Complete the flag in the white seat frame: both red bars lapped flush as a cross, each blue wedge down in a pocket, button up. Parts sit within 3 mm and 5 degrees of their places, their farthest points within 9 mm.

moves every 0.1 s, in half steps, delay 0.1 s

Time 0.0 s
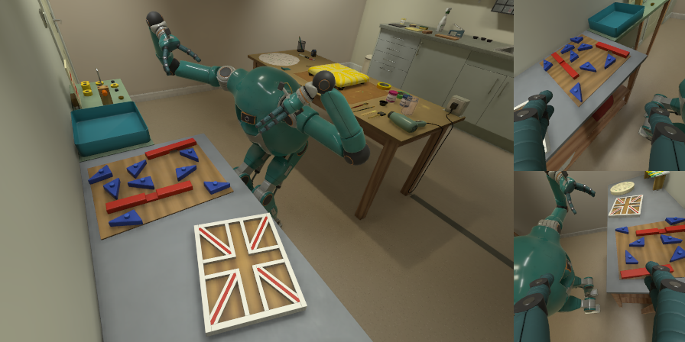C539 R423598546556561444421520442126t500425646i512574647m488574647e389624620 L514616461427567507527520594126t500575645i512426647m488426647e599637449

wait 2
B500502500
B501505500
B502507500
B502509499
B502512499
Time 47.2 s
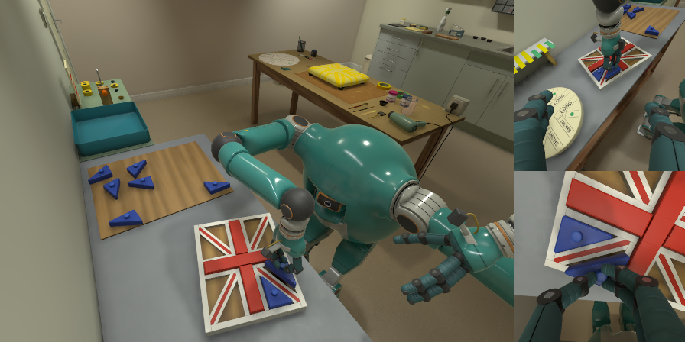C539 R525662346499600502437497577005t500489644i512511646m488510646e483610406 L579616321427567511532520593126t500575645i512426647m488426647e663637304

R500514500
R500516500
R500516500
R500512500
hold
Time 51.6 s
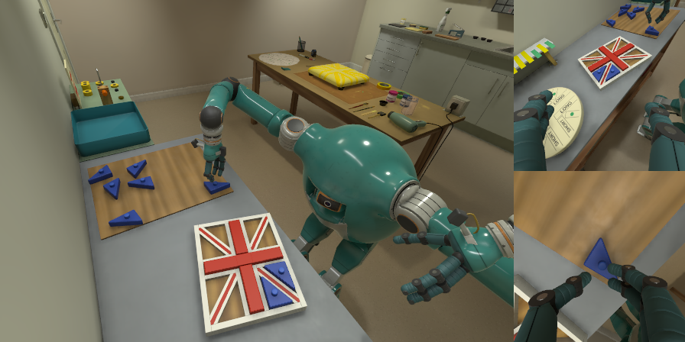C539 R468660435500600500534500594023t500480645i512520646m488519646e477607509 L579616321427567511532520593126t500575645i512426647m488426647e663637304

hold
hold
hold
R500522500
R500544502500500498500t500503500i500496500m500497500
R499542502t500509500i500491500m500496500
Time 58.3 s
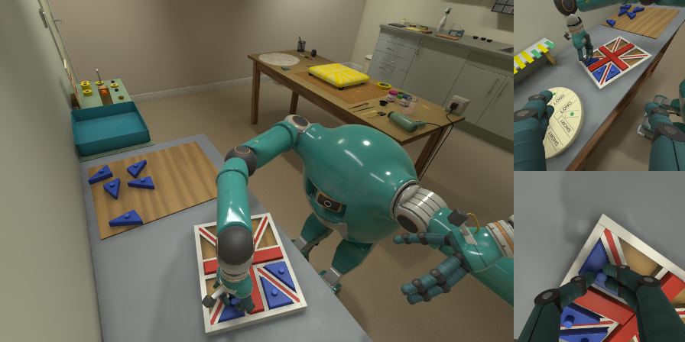C539 R494666323498600502423497563014t500484645i512514646m488516646e493615396 L579616321427567511532520593126t500575645i512426647m488426647e663637305

R500496500m500503500
R499490502
R494476508t500499501
R487462516498500500500
R473458532491502504500
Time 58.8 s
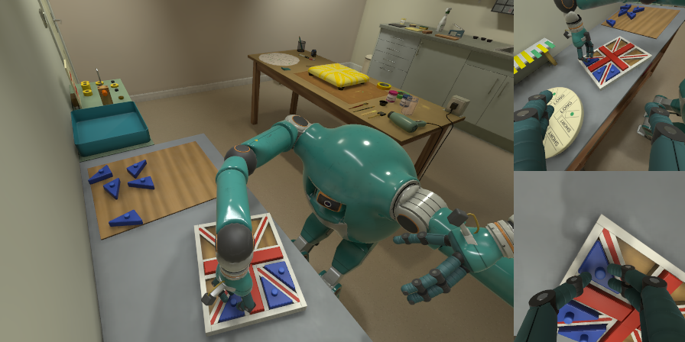C539 R493662324498600502422497563022t500480645i512519646m488520646e492612398 L579616321427567511532520593126t500575645i512426647m488426647e663637305

R461464549482504509500
R455470559476504512500
R456476561469506516500
R457486558461508518500
R454492563455510520500
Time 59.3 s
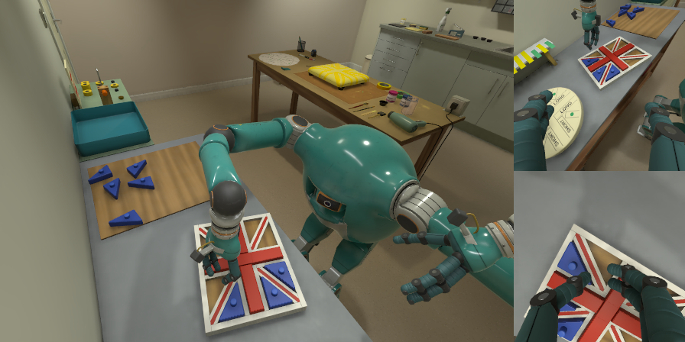C539 R482654338487597480425503566023t500480646i512519646m488520646e470609424 L579616321427567511532520593126t500575645i512426647m488426647e663638305

R450494571451512519500
R442498579456516513500
R432500590469520506500
R425500596482522501500
R422502598491524496500e502498613
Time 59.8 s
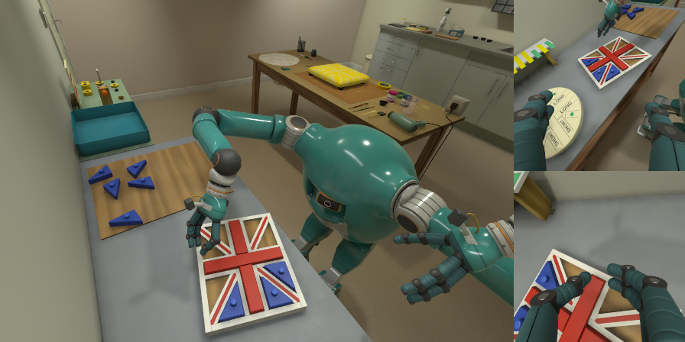C539 R465652358470581450435521573023t500480646i512519646m488520646e460613462 L579616321427567511532520593126t500575645i512426647m488426647e663638305

R422502598496526493500e511492607
R420500599498526492500e518492601
R420500599496526493500e524492595
R420500599496526493500e529490590
R420500597497526495500
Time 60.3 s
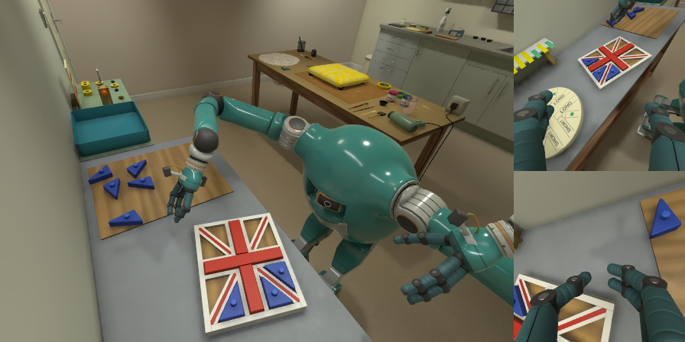C539 R443652385463581454456528585023t500480646i512519646m488520646e465611489 L579616321427567511532520593126t500575645i512426647m488426647e663637304

R420500597495526495500
R422502597498524490500
R421500595504524483500
R425502587515522471500
R433504575527518462500
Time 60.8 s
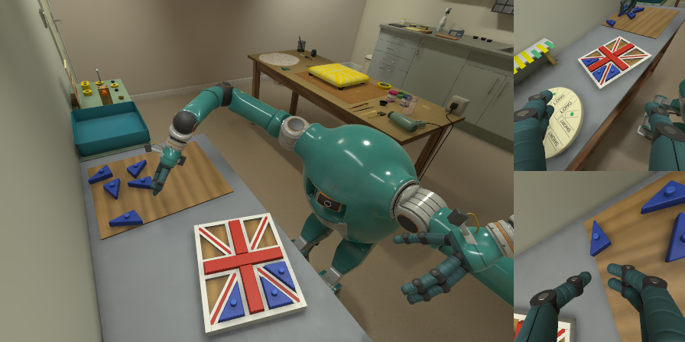C539 R421653412463585463480532593023t500480646i512519646m488520646e471610501 L579616321427567511532520593126t500575645i512426647m488426647e663637305

R442506562532514457500
R445508558535512458500e465504420
R448514557534508462500
R450522556528506472500
R455532551520504482500
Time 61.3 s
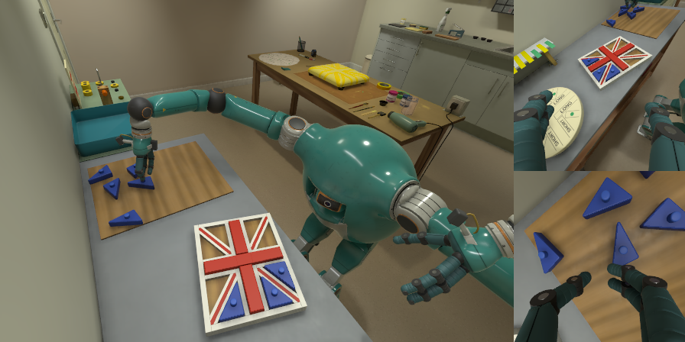C539 R406655430495600493499507600023t500480646i512519646m488520646e463612482 L579616321427567511532520593126t500575645i512426647m488426647e663637304

R470532535
R486526518504500499500
hold
hold
R500500498
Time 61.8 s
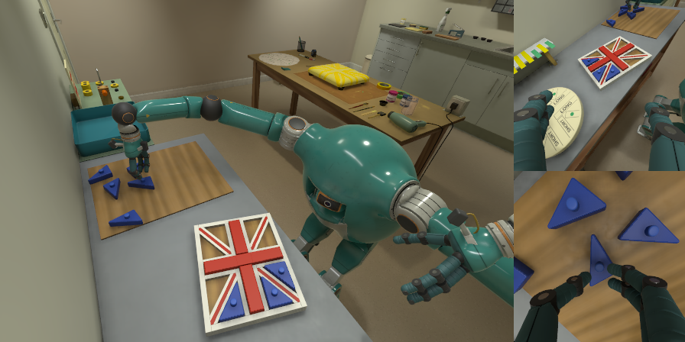C539 R401661436500600500500500600023t500480646i512519646m488520646e462614478 L579616321427567511532520593126t500575645i512426647m488426647e663637304

hold
hold
R497518497
R496534493t500505500i500497501m500497501
R497536495t500506500i500496501m500491501
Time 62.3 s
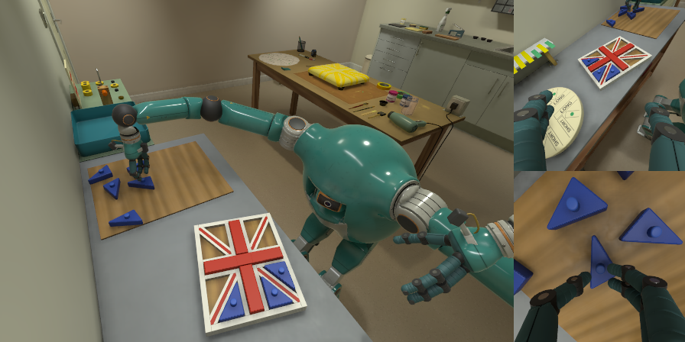C539 R400665435500600500500500600022t500481646i512519646m488519646e461615478 L579616321427567511532520593126t500575645i512426647m488426647e663637304

R498526499i500496500m500495500
R500516500t500505500i500494500m500494500
Rt500502500i500497500m500499500
Rt500505498i500496499m500495499
Rt500511495i500493497m500491497
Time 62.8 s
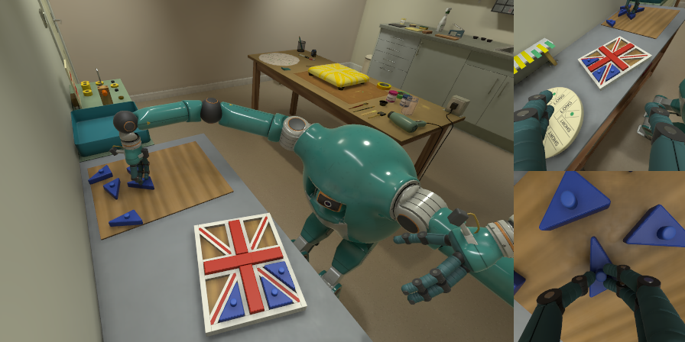C539 R400668435500600500500500600007t500488645i512512646m488512646e461617478 L579616321427567511532520593126t500575645i512426647m488426647e663637304

Rt500517492i500489495m500487495
Rt500515492
Rt500515493i500490496m500487495
R500500500i500490496
R500492500
R501474498
R508454492
R526432471494498508500
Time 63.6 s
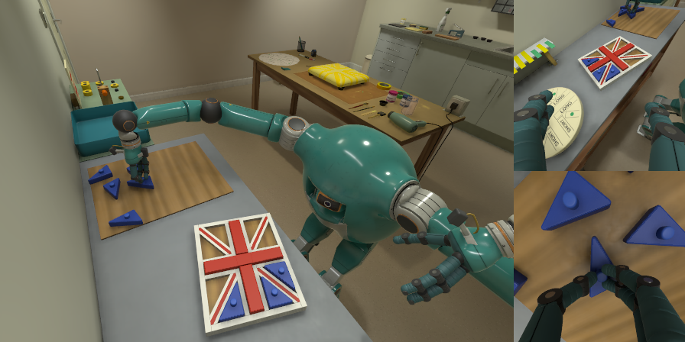C539 R400665435500600500500500600005t500489645i512511645m488511646e461615477 L579616321427567511532520593126t500575645i512426647m488426647e663637304

R541420450488494518500
R548434444478490528500
R550458446472486536500
R550476446472482542500
R553484441473478546500
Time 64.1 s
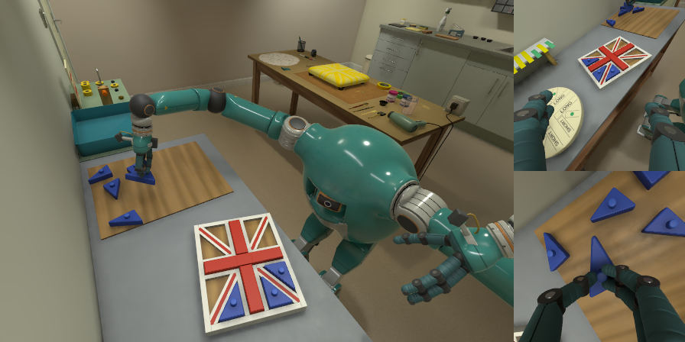C539 R411649421477596482489516598005t500489645i512511645m488511646e468609494 L579616321427567511532520593126t500575645i512426647m488426647e663637304

R561490431478472543500
R567494423487468536500e514490521
R571498414497464528500e494494485
R575498406506462517500
R576502402511462512500
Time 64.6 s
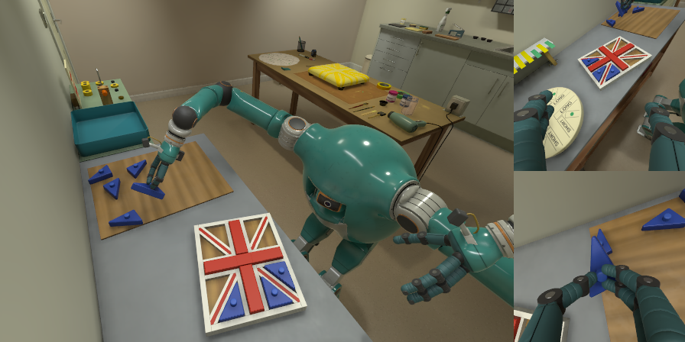C539 R428647400456580460455519587005t500489645i512511645m488511646e468609495 L579616321427567511532520593126t500575645i512426647m488426647e663638304

R575500404513462511500
R575500406511462512500
R577500404511460512500
R575500404512460514500e482498407
R575500404512462514500e489494402
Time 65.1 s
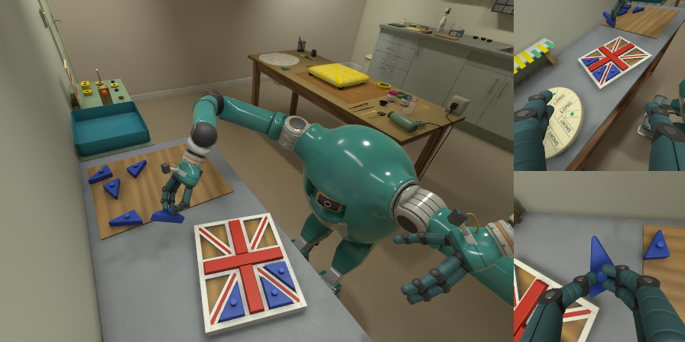C539 R449647374463581454425504566005t500489645i512511645m488511646e461610472 L579616321427567511532520593126t500575645i512426647m488426647e663637304

R571500407518464506500e497490391
R566504413530466496500
R558504421540470488500
R552508429547474482500
R547512434546478478500
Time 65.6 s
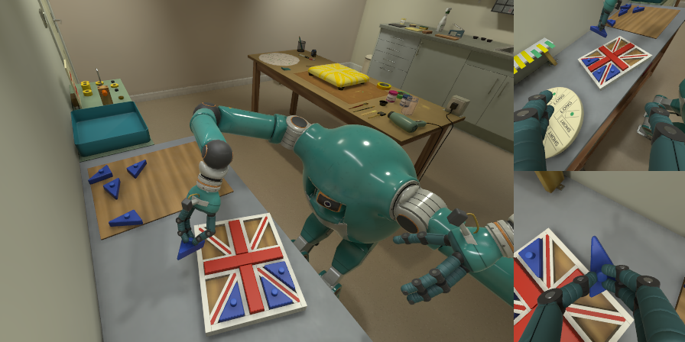C539 R467648351478592468408492539005t500489645i512511645m488511646e465607438 L579616321427568511532520593126t500575645i512426647m488426647e663637304

R544518437542482477500
R543528442536488478500
R540542446527492483500
R530548457516496490500
R516542475
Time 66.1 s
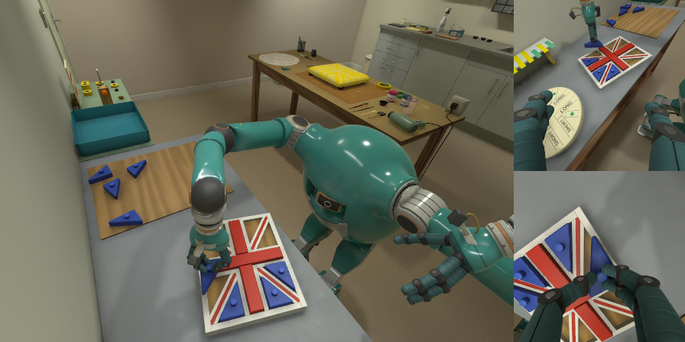C539 R480656336499600499403499524005t500489645i512511645m488511646e480610409 L579616321427568511532520593126t500575645i512426647m488426647e663637304

R504528491
hold
hold
R500500500500500500500
hold
hold
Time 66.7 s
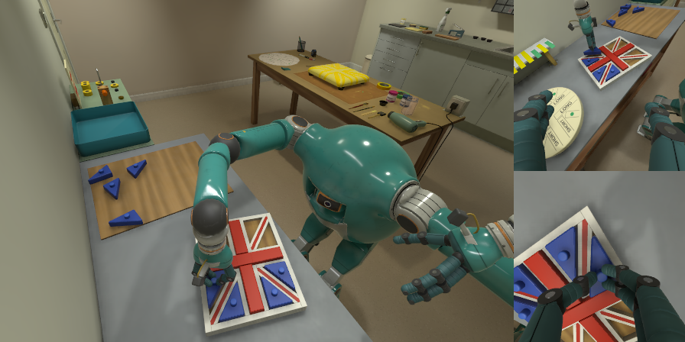C539 R481661334499600500403499524005t500489645i512511645m488511646e481612408 L579616321427567511532520593126t500575645i512426647m488426647e663637304

R500504502502500500500
R503508503504500501500
R502512501
R500512500m500486494
R500514500
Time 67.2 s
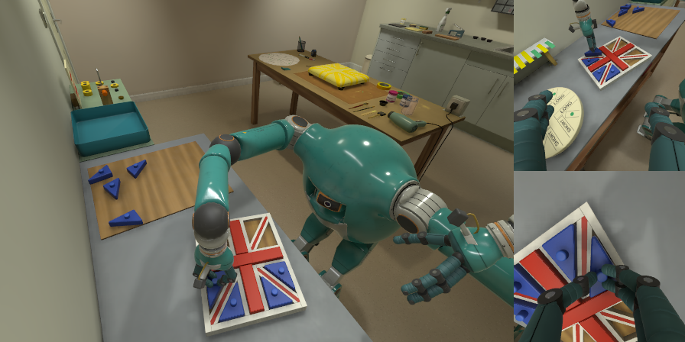C539 R481663335499600502403499524005t500489645i512511645m488510646e481613408 L579616321427567511532520593126t500575645i512426647m488426647e663638304

R500514500
R500514500
R498512500
hold
R500502500
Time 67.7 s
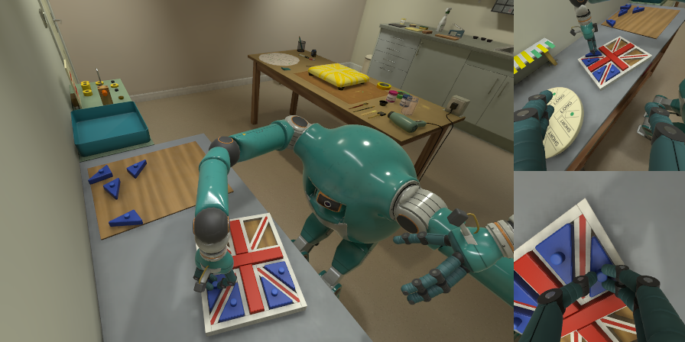C539 R481666335499600502403499524005t500489645i512511645m488510646e480615408 L579616321427567511532520593126t500575645i512426647m488426647e663638304

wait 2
R500498500t500507497i500495498m500493497
Rt500499500i500499500m500499500
R500498500t500499500i500502500m500502500
R500498500t500498500i500503500m500503500
Rt500497500i500504500m500504500
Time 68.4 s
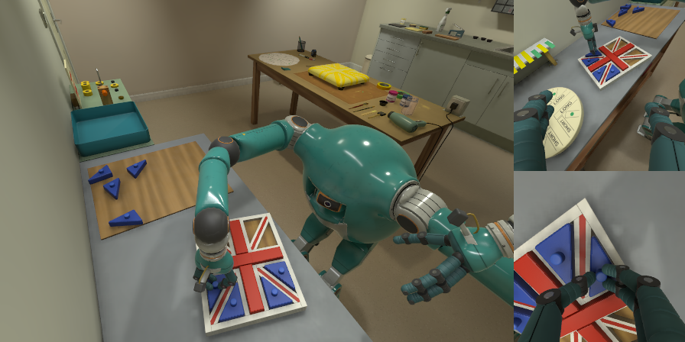C539 R481666335499600502403499524009t500487645i512513646m488512646e481615408 L579616321427567511532520593126t500575645i512426647m488426647e663637304

Rt500494500i500506500m500506500
Rt500494500i500506500m500506500
Ri500504501
R500496500
R500490500
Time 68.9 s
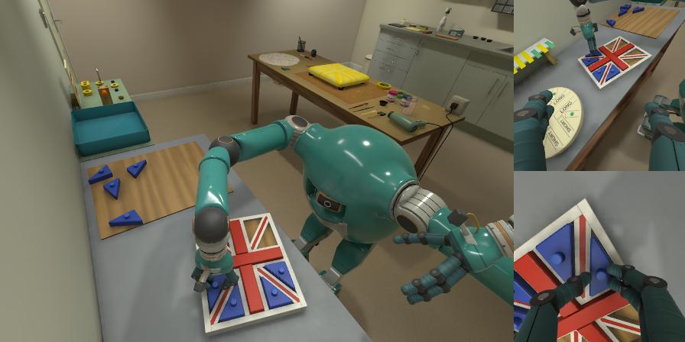C539 R481666335499600502403499524022t500480645i512519646m488519646e481614408 L579616321427567511532520593126t500575645i512426647m488426647e663637304

R500472500
R500452500
R500428500
R502414501
R502426500
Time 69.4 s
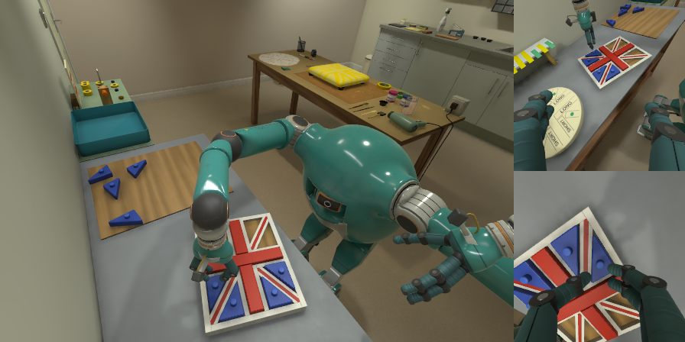C539 R481651335499600502403499524023t500480645i512520647m488519646e484607407 L579616321427567511532520593126t500575645i512426647m488426647e663637304

R500454500
R500480500
R500494500
hold
hold
B500499501
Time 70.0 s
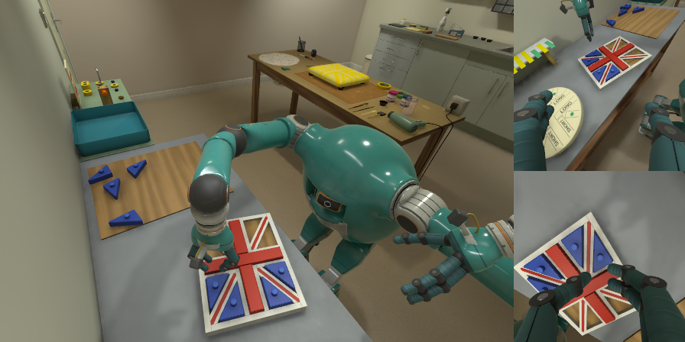C539 R481644335499600502403498524023t500480645i512520647m488519646e486603406 L579616321427567511532520593126t500575645i512426647m488426647e663637304

B499496504
B497492509
B495488513
B494484518
B493480522
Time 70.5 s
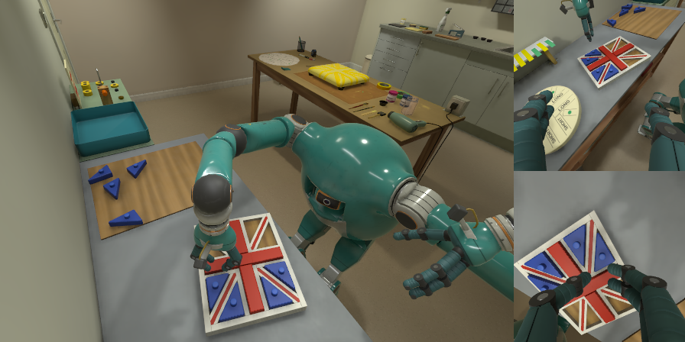C539 R484644335499600502402498521023t500480645i512520647m488519646e485603407 L582616325427567508528520594126t500575645i512426647m488426647e667638312

B493476526
B492473529
B490470532
B489468535
B489466538
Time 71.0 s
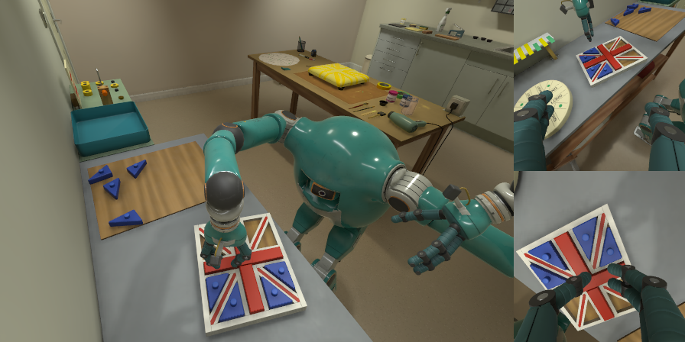C539 R489644338499600502400498509023t500480645i512520647m488519646e483603409 L588616339426567500518520596126t500575645i512426647m488426647e674638336

B489464540
B488462541
B488462541
B488462541
B488462542
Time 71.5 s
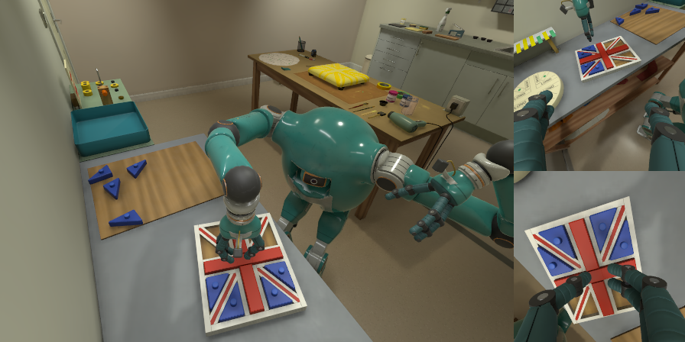C539 R497644343498600502400498494023t500480645i512520647m488519646e479603412 L594616359427567488502520598126t500575645i512426647m488426647e679638369

B488462541
B489463540
B489464538
B489467536
B490470533
